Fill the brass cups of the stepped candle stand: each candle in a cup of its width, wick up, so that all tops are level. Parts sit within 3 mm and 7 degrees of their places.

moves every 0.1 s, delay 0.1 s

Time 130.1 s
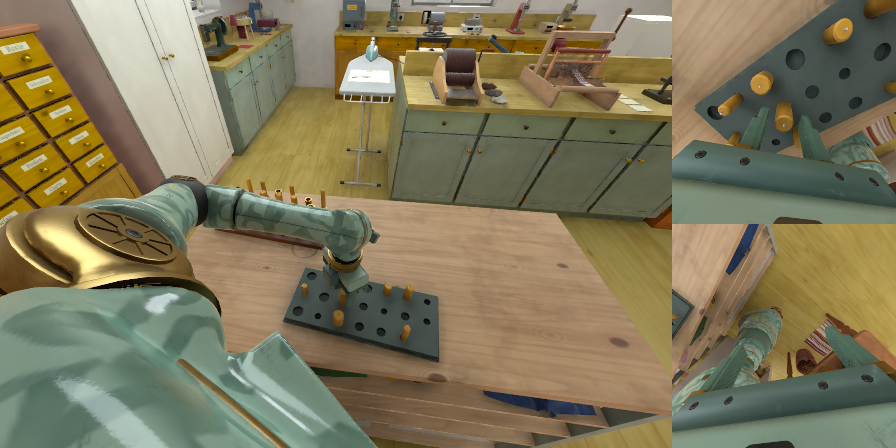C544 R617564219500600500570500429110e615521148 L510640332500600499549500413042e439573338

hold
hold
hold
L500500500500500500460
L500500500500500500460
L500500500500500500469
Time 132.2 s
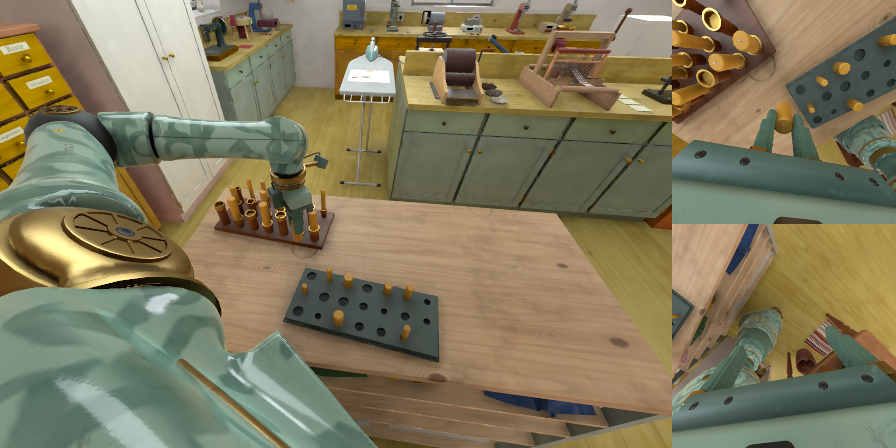C544 R617564219500600500570500429110e615521148 L481609361500600499550499413023e415541333

L462487536
L462489535
L461492536
L461496536
L462503535
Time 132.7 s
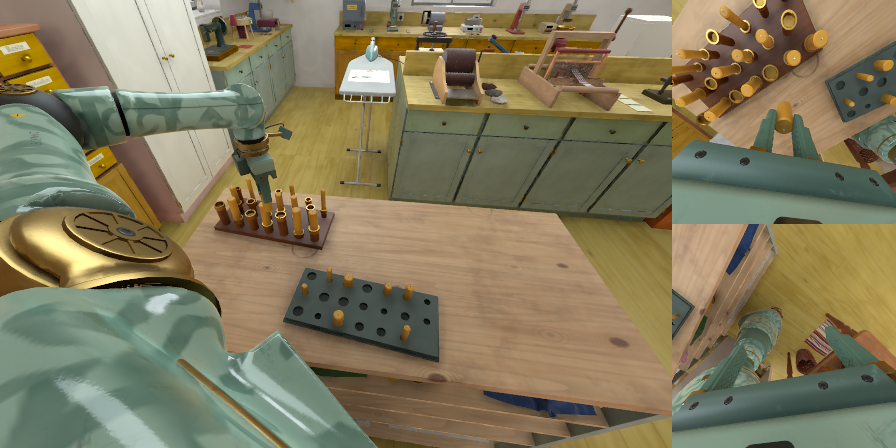C544 R617564219500600500570500429110e615521148 L460603381500600499550499414023e411535329

L464513534
L470523528501499501500
L481532518
L490533509
L496526503
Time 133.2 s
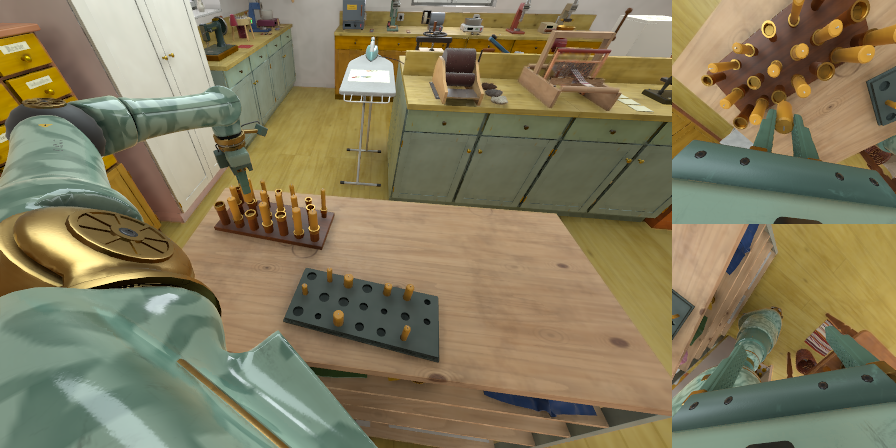C544 R617564219500600500570500429110e615521148 L443612396500600499551499414023e414541332

L500517500
L501510499
L500505499
hold
hold
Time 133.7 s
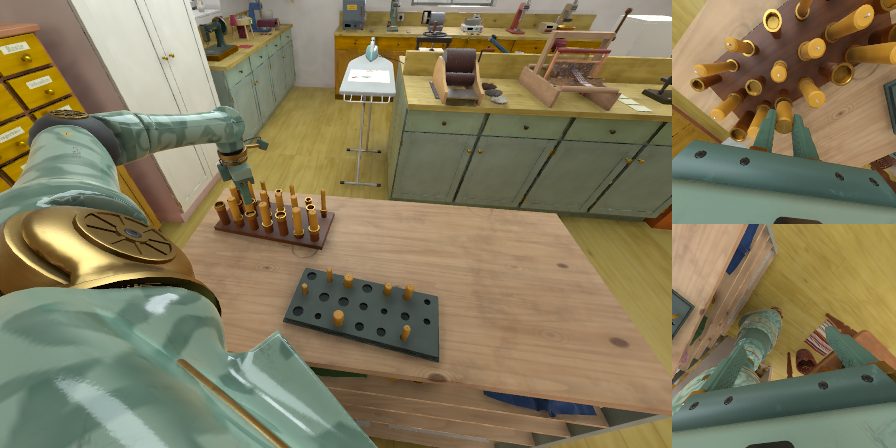C544 R617564219500600500570500429110e615521148 L442621397500600500551500414023e416544333

hold
L499500500
L498501500
L499502499
L499503499
L500505500
